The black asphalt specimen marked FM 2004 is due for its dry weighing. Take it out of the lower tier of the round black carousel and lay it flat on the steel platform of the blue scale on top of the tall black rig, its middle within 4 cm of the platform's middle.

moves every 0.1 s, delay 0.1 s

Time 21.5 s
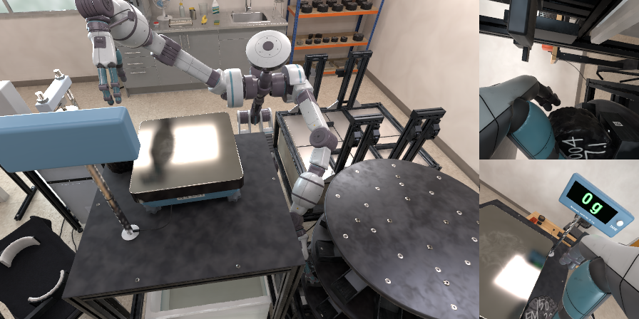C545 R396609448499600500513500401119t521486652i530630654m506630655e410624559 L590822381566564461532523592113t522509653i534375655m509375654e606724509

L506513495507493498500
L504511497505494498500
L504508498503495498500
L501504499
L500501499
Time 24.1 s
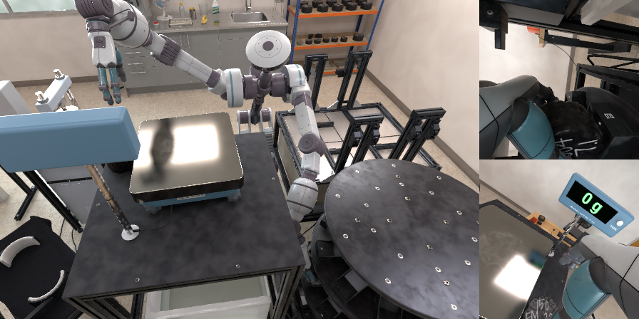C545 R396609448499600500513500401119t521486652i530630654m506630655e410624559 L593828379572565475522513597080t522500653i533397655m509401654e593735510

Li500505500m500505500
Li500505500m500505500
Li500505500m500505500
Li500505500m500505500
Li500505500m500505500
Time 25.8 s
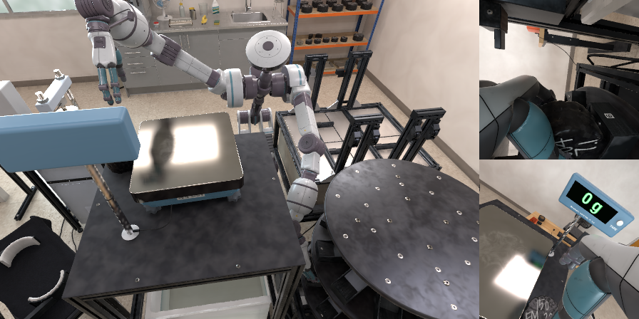C545 R396609448499600500513500401119t521486652i530630654m506630655e410624559 L593828379572565476521512597065t522497654i534412655m509412655e593735510

L502500516500507500500
L504501523500509499500t501466497m499518493
L502501526500510497500
L499501526499510494500
L495501525497509490500
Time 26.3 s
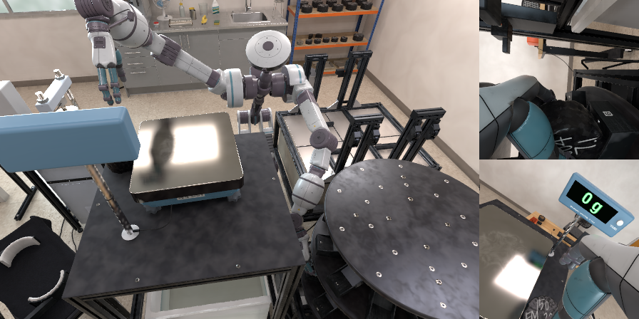C545 R396609448499600500513500401119t521486652i530630654m506630655e410624559 L594828388570562465535512593065t522496653i534411655m509411655e607726510

L490501523496508487500
L485500522496507485500
L484500518496505483500
L485501514495503482500
L484501511493502481500t502464498m499516495
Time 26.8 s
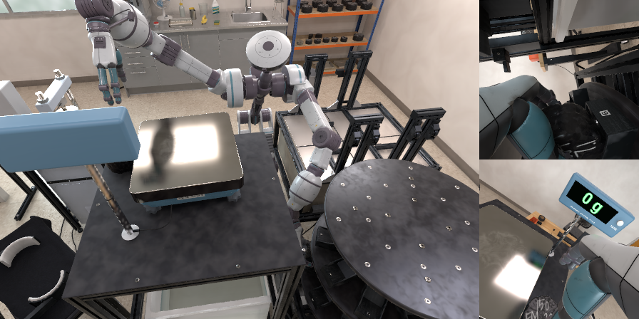C545 R396609448499600500513500401119t521486652i530630654m506630655e410624559 L591828397579540453548508587064t522497653i534412655m509412654e610724510

L483501509493502482500
L484501508494502483500
L486500507495502485500
L487499507496501489500
L488498506497501492500
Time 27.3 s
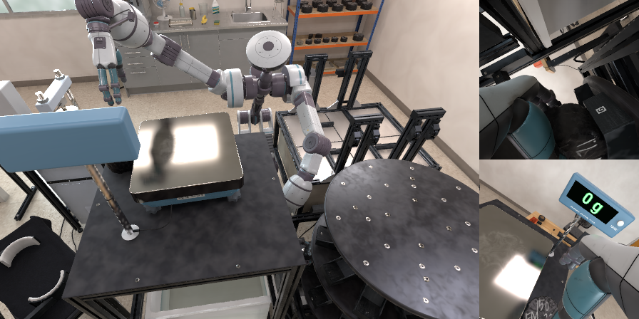C545 R396609447499600500513500401119t521486652i530630654m506630655e410624559 L587828400585511449551502586064t524496654i534411655m509411655e599732510

Lt499465497m499517493
hold
hold
hold
hold
L497496501500501503500t498465497m499517494
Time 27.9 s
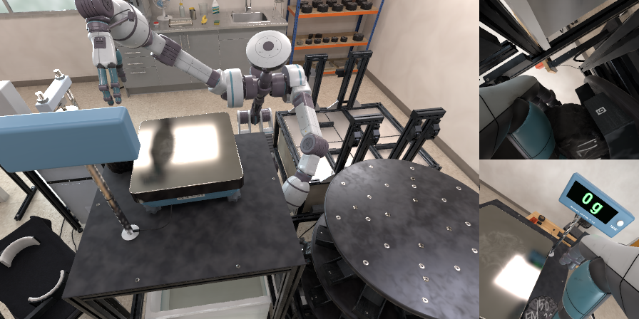C545 R396609448499600500513500401119t521486652i530630654m506630655e410624559 L586828401585506448552501586064t524496654i534411655m509411655e596735510

L500495499502501506500
L505494498504500510500
L508494497504500512500
L510494496505501514500
L509494496506501515500
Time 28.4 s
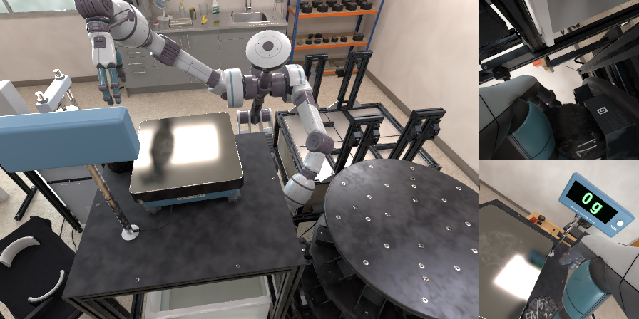C545 R396609448499600500513500401119t521486652i530630654m506630655e410624559 L589828400583522449551504586064t523496653i534411655m509411655e603730510

L511495495505501514500
L509496496504501512500
L506497497503501509500
L503498498502501506500
hold
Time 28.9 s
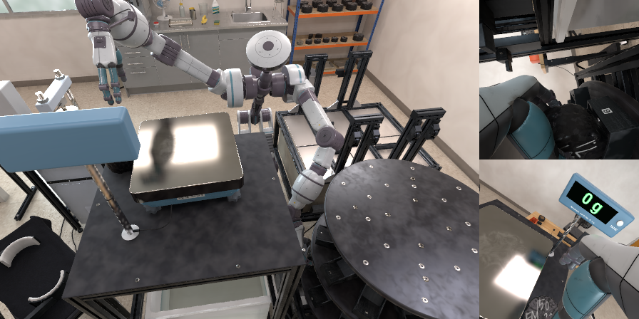C545 R396609448499600500513500401119t521486652i530630654m506630655e410624559 L593827398576544452550509586064t522497653i534412655m509412655e615724511

hold
L502499499500501500500
hold
L503500499
Le498497499
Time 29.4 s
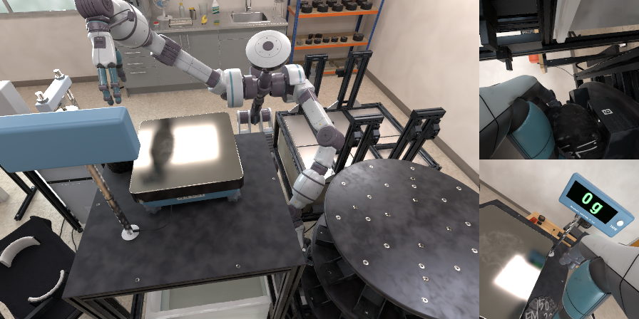C545 R396609448499600500513500401119t521486652i530630654m506630655e410624559 L593827398575546453549508587064t522497653i534412655m509412655e616723512

Le491491496
Le485486494
L502500499e483485494
Le486487496
hold
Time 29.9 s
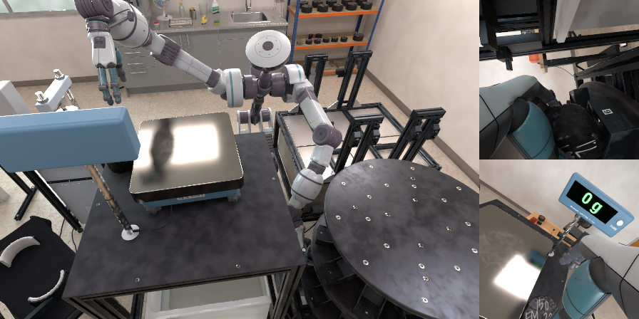C545 R396609448499600500513500401119t521486652i530630654m506630655e410624559 L593827398575545453549509587064t522497653i534412655m509412655e610718509

L503500499
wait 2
Lt501470498i498514496m499514495
L505501499500501502500t500478500i498511498m499511497
L507501498501502503500t500485500i499508498m500508497
L509502498501502504500t500489501i499506499m500506499
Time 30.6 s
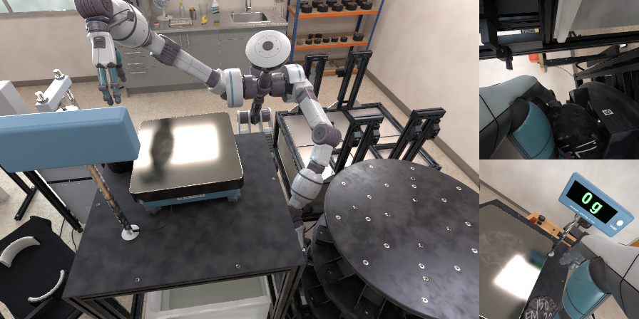C545 R396609448499600500513500401119t521486652i530630654m506630655e410624559 L593827398575547453549509587065t522497653i534411655m509411655e608716509

L510503498501501505500t500491501i499505499m500505499
L511504498501501505500t500493501i499505499m500505499
L511504498501501505500t500494501i500504499m500505499
L509504498501501504500t500495500m500504499
L507503499501501503500t500495500
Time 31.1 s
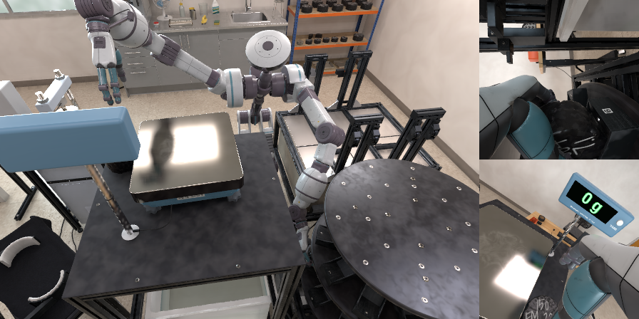C545 R396609448499600500513500401119t521486652i530630654m506630655e410624559 L596828397570554453549511586067t521498653i534410655m509410655e613716510

Lt500496500
Li499503500
hold
Lm499503499
Lt500491501i500506499m499506498
Lt501480501i499511498m499511497
L503501500t502467499i499517496m499516495
Lt502464497i498518495m499518494
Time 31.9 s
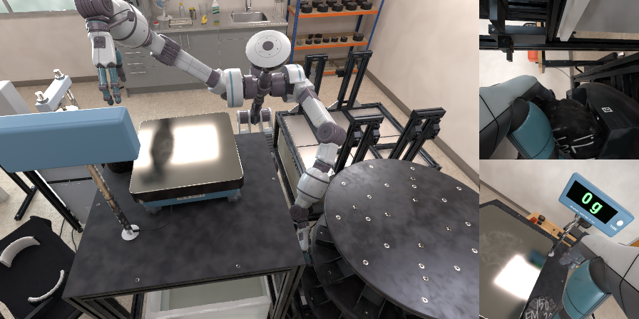C545 R396609448499600500513500401119t521486652i530630654m506630655e410624559 L596828397569556453550511586066t521497653i534410655m509410655e615716510

Lt502464497i498519495m499519494
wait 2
L502501500499501499500
L499501501498501496500
L496502503496500492500
L492502504495500489500
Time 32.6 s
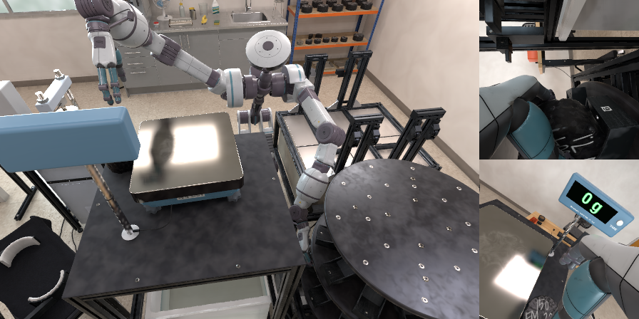C545 R396609448499600500513500401119t521486652i530630654m506630655e410624559 L596828397571553453550510586065t522496653i533411655m509411655e614716510

L489502505495501488500
L487501506495501487500
L487501506494501486500
L486501506494500486500
L485501506495500486500
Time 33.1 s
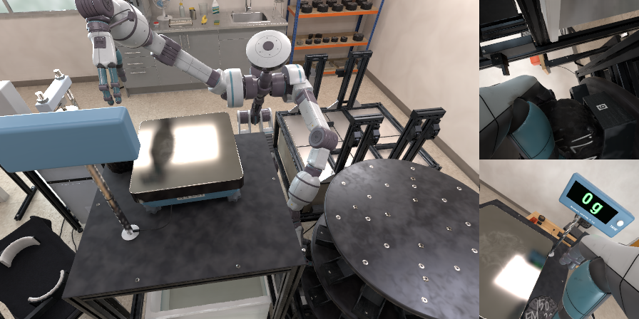C545 R396609448499600500513500401119t521486652i530630654m506630655e410624559 L593829398580531449552507585065t522496653i533411654m509411655e605722509

L486500506495500486500
L487500505494500486500
L486500506494500486500
L486500506495500487500
L488499505496500490500
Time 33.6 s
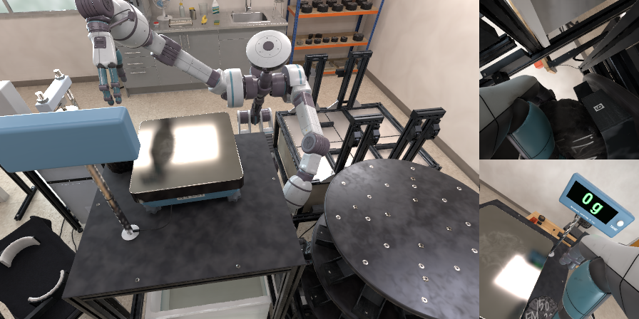C545 R396609448499600500513500401119t521486652i530630654m506630655e410624559 L588828400585507447553501585065t522497653i534411654m509412655e597732510

L490499504497500493500
L492499503498500496500
hold
hold
hold
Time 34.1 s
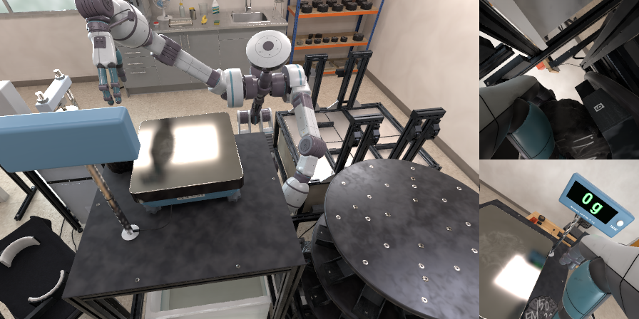C545 R396609448499600500513500401119t521486652i530630654m506630655e410624559 L587828401585498447553499585065t522497653i534411654m509412655e594737511

L495498502500501499500
L493499501501502496500
L492499500503503492500
L489499499505504488500
L488499496507506485500
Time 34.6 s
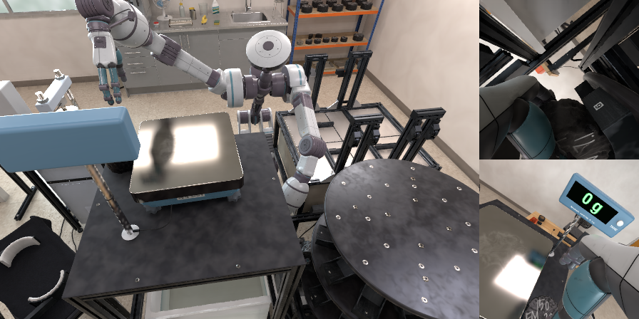C545 R396609448499600500513500401119t521486652i530630654m506630655e410624559 L585828401583494445555493583065t526498653i533412654m508413655e594737511

L485500491508508484500t494462497i499517496m500514494
L485500486508510484500
L484501483509511483500t490460497i499515496m500512495
L484502481509512483500
L485502478508512484500
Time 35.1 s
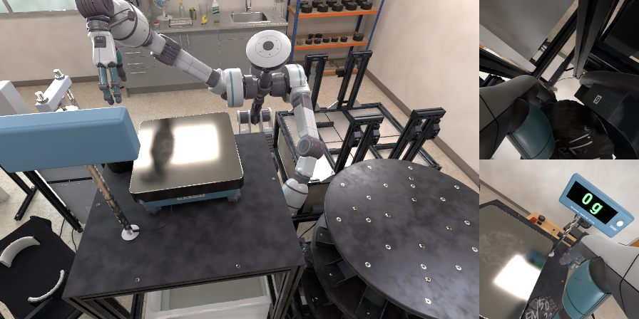C545 R396609448499600500513500401119t521486652i530630654m506630655e410624559 L580828394573480435557466575066t520499653i534413654m509412655e593740511

L488500476507512484500t504462498m499517494
L491499474507512484500t510462498m498519493
L493499474506512485500t513462498i498513497m498521493
L494498475506511486500t515463499
L495496474505511486500t517463498m497523492
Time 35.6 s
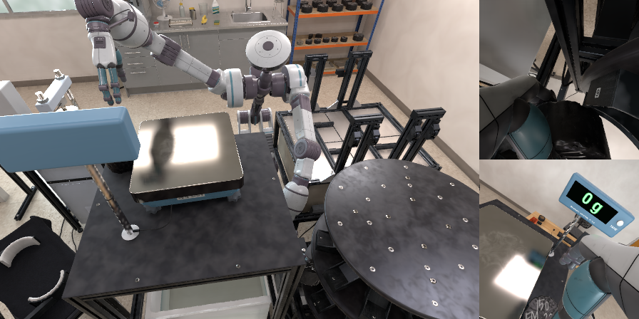C545 R396609448499600500513500401119t521486652i530630654m506630655e410624559 L574830382552472419554438556065t512497652i534415654m512408655e589745513

L497496474504511486500
L499496479503510486500
L501493488504510487500
L504489498505509487500
L508484505506508486500t506466498i497517496m497524492
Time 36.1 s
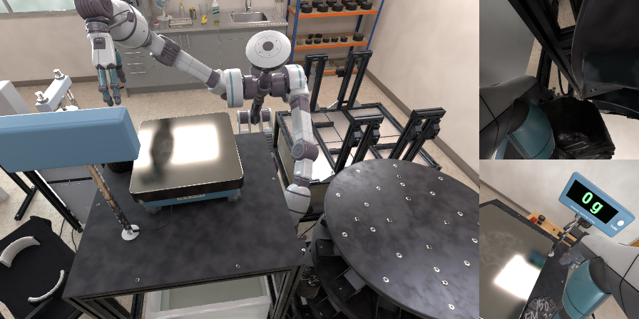C545 R396610447499600500513500401119t521486652i530630654m506630655e410624559 L571831372528473408543418538065t524495653i534411654m511407656e587748514

L512478507506506485500t498466497m498522493
L516471506505503484500
L519466506504499484500
L519459510504496485500
L518458518503493487500
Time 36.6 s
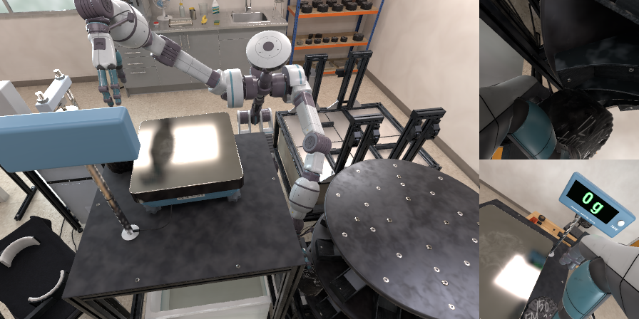C545 R396610447499600500513500401119t521486652i530630654m506630655e410624559 L577825377516482403521405521063t531487654i533401655m509406656e599730509

L517462526503491488500
L514473536504490490500
L506480545504489493500
L499486550503488496500
L494490552503488498500
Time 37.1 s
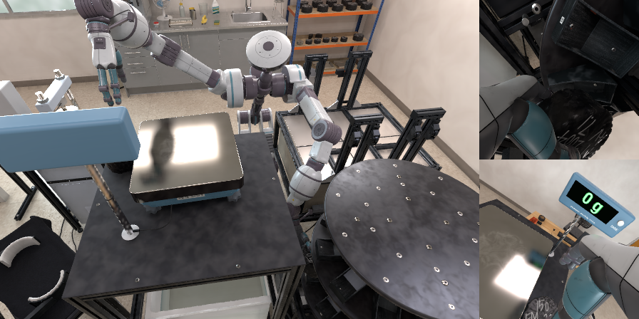C545 R396610447499600500513500401119t521486652i530630654m506630655e410624559 L583817396528491404505401511063t530487654i533401655m509405656e606709508

L492490553503489498500
L490489554503489498500
L491487553503491498500
L491485549502494498500
L492484541500496497500
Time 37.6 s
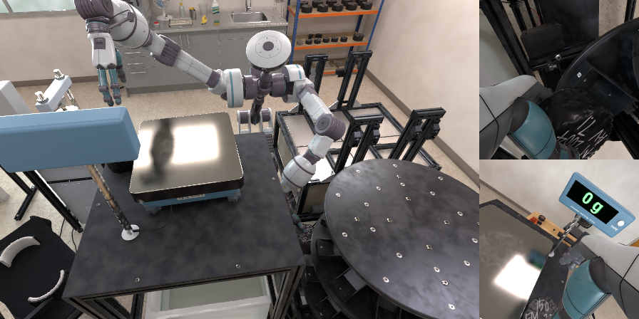C545 R396610447499600500513500401119t521486652i530630654m506630655e410624559 L578818425543502410505400500063t530486654i533400655m509405656e609701509

L493484530499498497500
L495486519
L498488508
hold
hold
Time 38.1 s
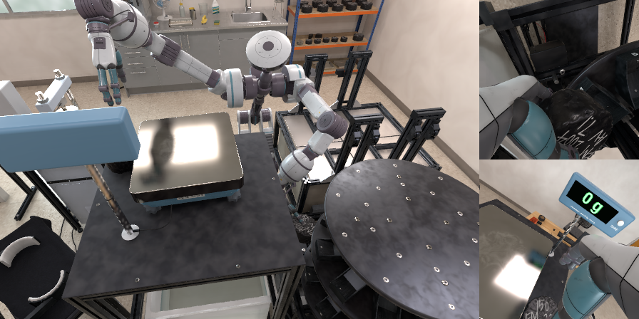C545 R396610447499600500513500401119t521486652i530630654m506630655e410624559 L576816437545503411505400499063t530486654i533400655m509405656e611698509

hold
L498489503
L496483509499501497500
L494474515499502496500
L492464521499502494500
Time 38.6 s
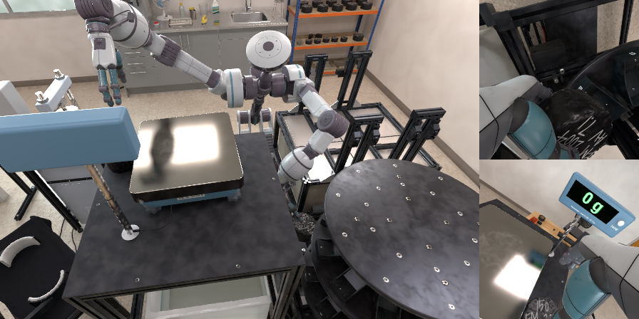C545 R396610447499600500513500401119t521486652i530630654m506630655e410624559 L575813439544503410504400499063t530486654i533400655m509404656e611696509

L490456525499503493500
L489449528500503494500
L490444527500503494500
L491440524499503494500
L492439521499502494500
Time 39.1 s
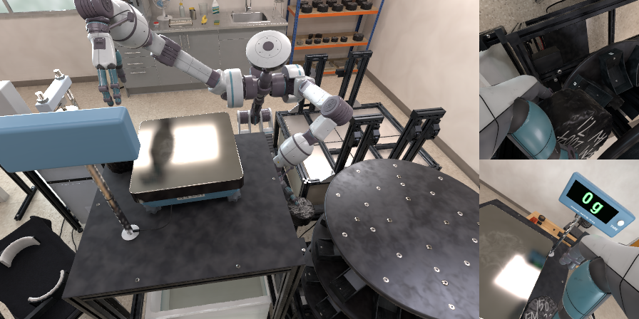C545 R396610447499600500513500401119t521486652i530630654m506630655e410624559 L569790451539502408498400496063t529486654i533400655m509404656e613679512

L493438519500502495500
L494438516500502495500
L494437513499502495500
L494437511499503496500
L495436509499503497500
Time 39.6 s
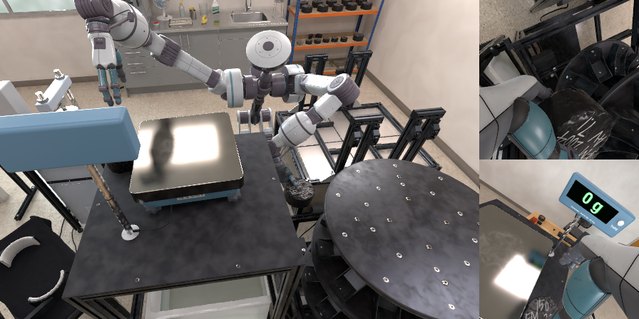C545 R396610447499600500513500401119t521486652i530630654m506630655e410624559 L565761459534503406492400494063t528486654i533400655m509404656e617656521

L495436507500503497500
L494435504500503497500
L494435502499503497500
L494435500499504498500
L493436499499505498500
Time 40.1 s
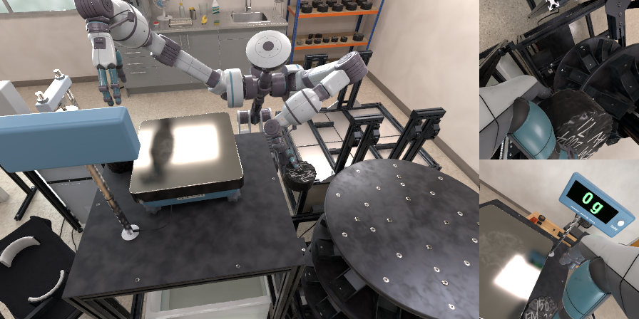C545 R396610447499600500513500401119t521486652i530630654m506630655e410624559 L562730462528506404491401491063t528486654i533400655m509404656e625637536

L492436498499505498500
L490436497499505498500
L489436496499506499500
L488436494499506499500
L487437493499507498500
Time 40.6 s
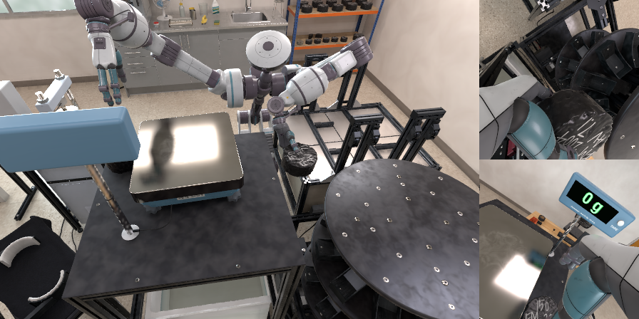C545 R396610447499600500513500401119t521486652i530630654m506630655e410624559 L557700459518509402490401489063t527486654i533400655m509404656e632626550

L484438492498507498500
L482440492498508499500
L480440491499508499500
L478442491499508499500
L474443490498509499500
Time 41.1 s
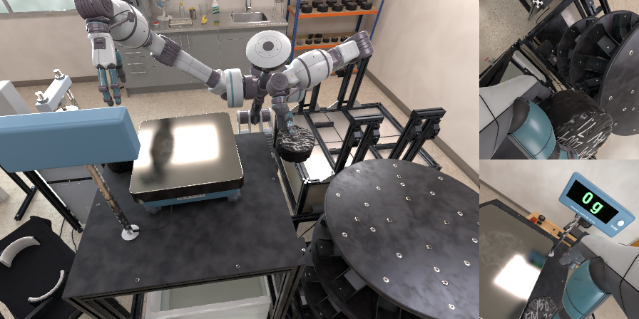C545 R396610447499600500513500401119t521486652i530630654m506630655e410624559 L548671453504513401489401487063t527486654i533400655m509404656e634621556

L471446490498510499500
L468448489498510499500
L464452490499510499500
L460455490499509499500
L457459491498510499500
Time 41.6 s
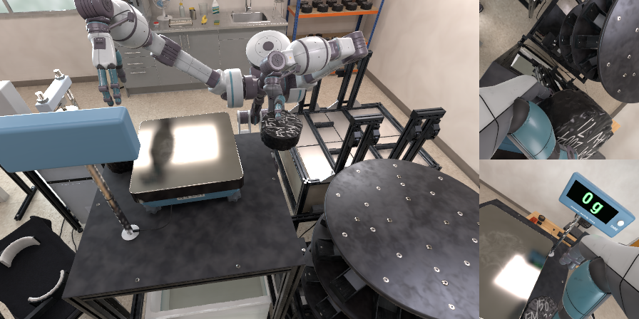C545 R396610447499600500513500401119t521486652i530630654m506630655e410624559 L531647446487516402487402486063t527486654i533400655m509404656e626620552

L454463491498510499500
L452466491498510499500
L450471491498510499500
L449475492497509499500
L448479493497509499500
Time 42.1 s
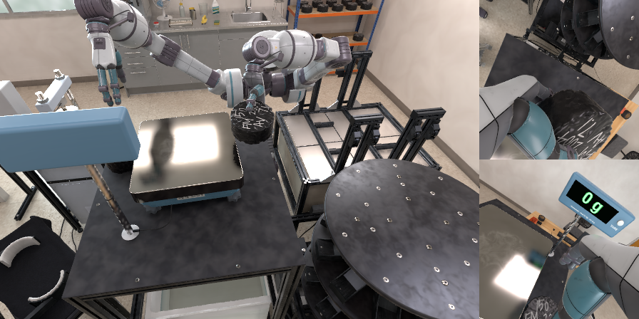C545 R396610447499600500513500401119t521486652i530630654m506630655e410624559 L504633439470519407484402485063t527486654i533400656m509404656e606622543

L447482493497509499500
L447485493497510499500
L447489493498509499500
L447492493498509499500
L447495493497509500500
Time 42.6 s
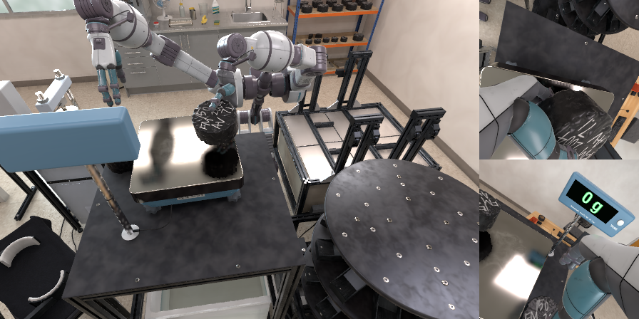C545 R396610447499600500513500401119t521486652i530630654m506630655e409624559 L475629433455523414480403485063t527486654i533400656m509404656e580628535

L449497494497508500500
L456498495497507500500
L465498497497505500500
L477496498496503501500
L487495500496502501500
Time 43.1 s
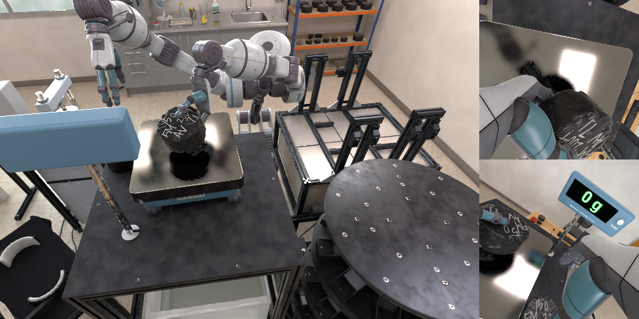C545 R395610447499600500513500401119t521486652i530630654m506630655e410624559 L449632428444525421476404486063t527486654i533400656m509404656e551637533

L498493501
L503491503
hold
hold
L502493504497500500500
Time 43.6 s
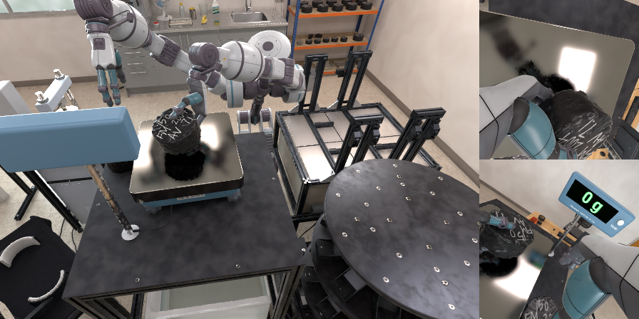C545 R396610447499600500513500401119t521486652i530630654m506630655e410624559 L447632428442524422477404487063t527486654i533400656m509404656e545639534

L502495505
L503497505498500499500
L504497505
L505497505499500500500
L505497506499500500500
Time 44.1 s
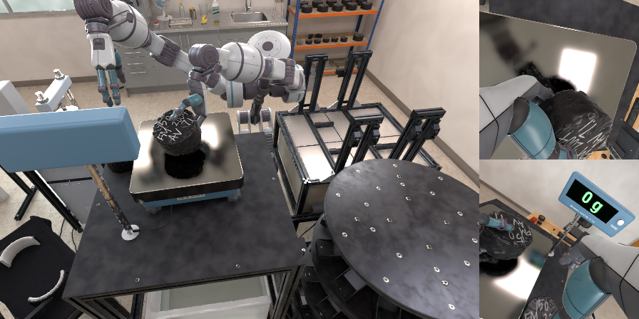C545 R395610447499600500513500401119t521486652i530630654m506630655e410624559 L447634428443525422476404487063t526486654i533400656m509404656e546640533

L503497507499500499500
L503497507
L502497506
L503498504497500500500
L502498504
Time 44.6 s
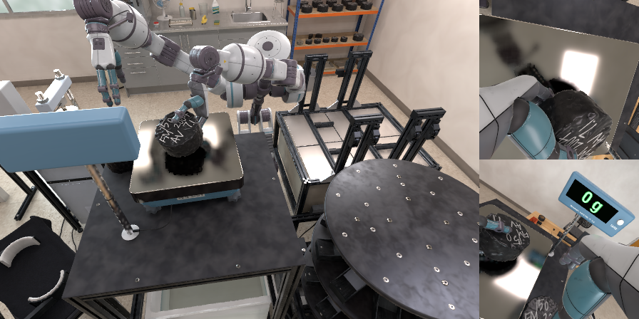C545 R395610447499600500513500401119t521486652i530630654m506630655e410624559 L448637429443527423475404485063t526486654i533400656m509404656e548640532

L502498504497500500500
L502493504498500500500
L502493504497500500500
L501493504
hold
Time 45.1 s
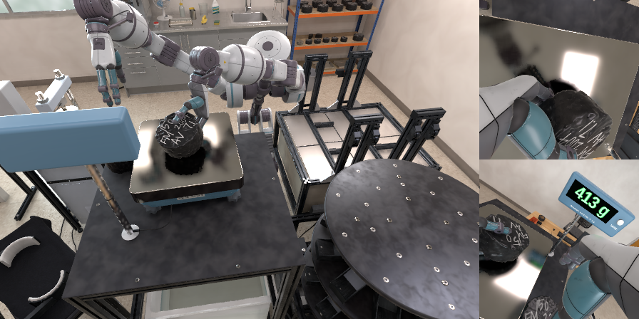C545 R395610447499600500513500401119t521486652i530630654m506630655e410624559 L448638429443528423474405485063t527486654i533400656m509404656e549640532

hold
hold
L501496502498500501500t498481498i500522497m499520495
L500495502499500501500t499494500i500508500m500507499
L500493502499500501500t500501500i500499500m500499500
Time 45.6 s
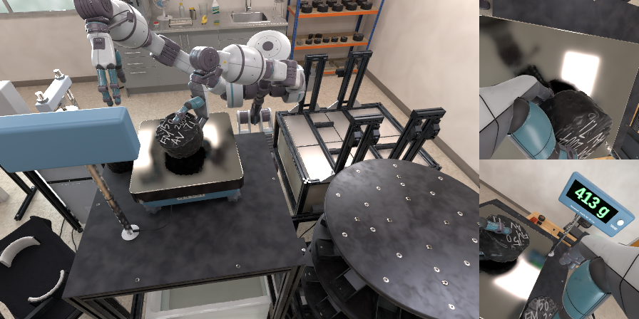C545 R396610447499600500513500401119t521486652i530630654m506630655e410624559 L448638429443529423474405483064t527486654i533400656m509404656e548641532

L500492501499499501500
L501492500500499501500t500503500i500503500m500503499
L500494500501499501500t500503500i500505500m500506499
L502494501502499500500t500504500i500504500m500505499
L503495504503499500500t499506500i500502500m500502498
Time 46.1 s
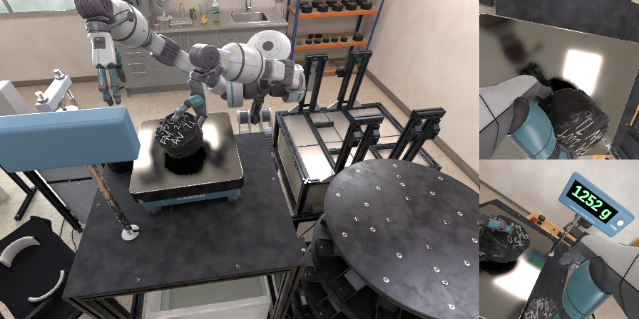C545 R396610448499600500513500401119t521486652i530630654m506630655e409624559 L448636429443529423477404482075t526488654i533391655m509394657e545641533

L505497507504499500500t497507499i500500499m500497497
L506498510505499499500t496507499i500498499m500496496
L507498511505500499500t497504499i500499500m500497497
L507499511505500499500t498501500
L509501512506499498500m500501499
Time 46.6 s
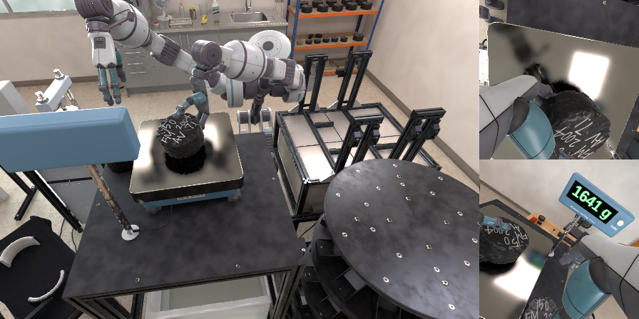C545 R396609448499600500513500401119t521486652i530630654m506630655e410624559 L450635432444533424478406475092t523496653i534382654m509386653e546640533

L509502513506499497500i500506501m500502500
L509502514505500497500i500507501m500502500
L509502514504500498500t499500500i500506501
L509501513504500498500i500506501
L508501513
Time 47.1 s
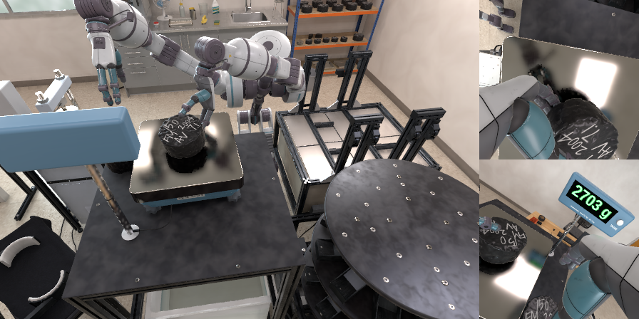C545 R396610448499600500513500401119t521486652i530630654m506630655e409624559 L454637437446539426477408468088t522496653i534386655m509389655e551639532

L507501513503500499500
L508501513e512493499
L508500511502500499500
L508500511502501498500i500499500
L511494514m500498501
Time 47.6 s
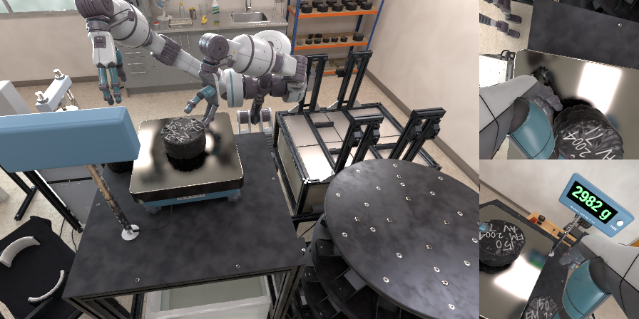C545 R396609448499600500513500401119t521486652i530630654m506630655e410624559 L459637444447543427476410465086t521496653i534390655m509389654e558636532

L515486520m500499501
L519472524
L519463526e514475517
L518459525e510470523
L515461523e506476520
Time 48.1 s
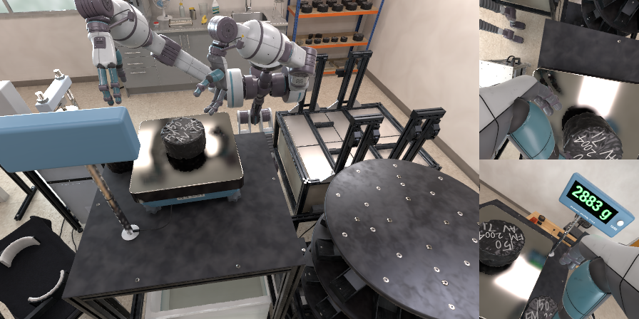C545 R396609448499600500513500401119t521486652i530630654m506630655e410624559 L467624455447544428475410465087t521496653i534388655m509388654e568629535

L511470516e502485513
L507481509
L504491503
L502498500
hold
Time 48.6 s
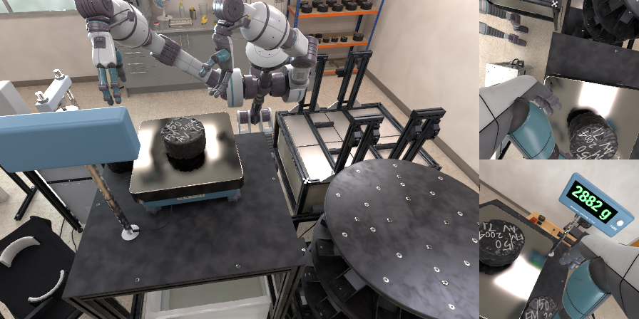C545 R396609448499600500513500401119t521486652i530630654m506630655e409624559 L472613462447544428474410464087t521496653i534388655m509388654e570621542

hold
hold
hold
hold
hold
hold
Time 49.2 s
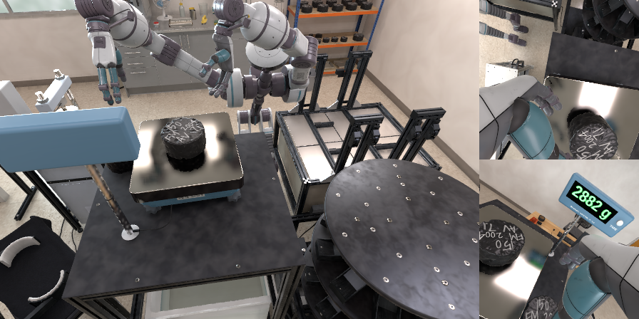C545 R396609448499600500513500401119t521486652i530630654m506630655e409624559 L472613462447544428474410464087t521496653i534388655m509388654e570621542

hold
hold
hold
hold
hold
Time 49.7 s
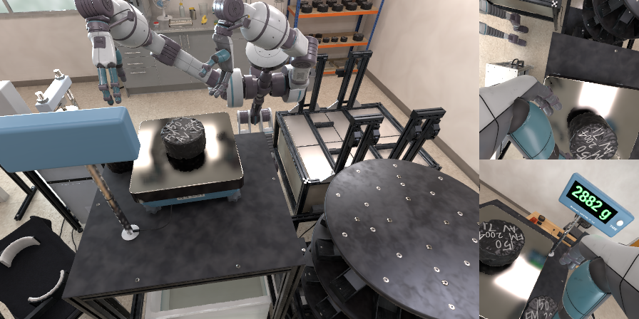C545 R396609448499600500513500401119t521486652i530630654m506630655e409624559 L472613462447544428474410464087t521496653i534388655m509388654e570621542

hold
hold
